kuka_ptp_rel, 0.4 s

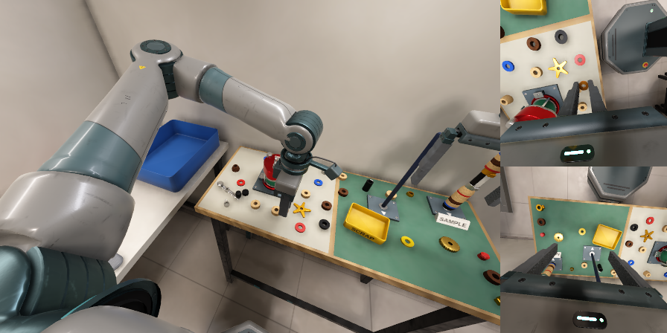R joints 101 44 -82 103 -79 103 -120, 585 -248 993, 0 0 -100, 0 100 0, 128. L joints 104 29 -106 124 96 -76 4, 470 90 853, 0 1 -100, -100 -1 0, 23. Torso joints 588. Base. Camera 130 36 1319, 66 33 -68, 44 -90 0

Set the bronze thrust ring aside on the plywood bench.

R: PTP_REL {A1 0.06, A2 0.03, A3 0.03, A4 0.03, A5 0.05, A6 0.04, A7 0.02}
L: PTP_REL {A1 -3.91, A2 -0.81, A3 -2.72, A4 0.08, A5 -5.63, A6 2.20, A7 -11.72}
L: GRIP(0.2)
